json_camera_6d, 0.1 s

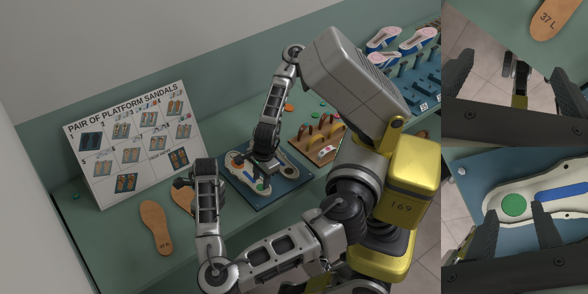R 134 112 1320, 2 72 70, -57 -57 60, 39. L -31 207 1164, 3 71 70, 48 -62 62, 90. Base. Camera 1060, -3 -71 -70
{"right": {"position": [0.134, 0.112, 1.320], "rotation": [-0.823, 0.406, -0.397, -0.567, -0.567, 0.598], "gripper": 0.039}, "left": {"position": [-0.031, 0.207, 1.164], "rotation": [-0.875, -0.322, 0.362, 0.483, -0.622, 0.616], "gripper": 0.090}, "base": [0.000, 0.000, 0.000]}

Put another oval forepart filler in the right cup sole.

{"right": {"position": [0.134, 0.092, 1.300], "rotation": [-0.823, 0.406, -0.396, -0.567, -0.567, 0.597], "gripper": 0.039}, "left": {"position": [-0.031, 0.207, 1.164], "rotation": [-0.875, -0.322, 0.362, 0.483, -0.622, 0.616], "gripper": 0.090}, "base": [0.000, 0.000, 0.000]}
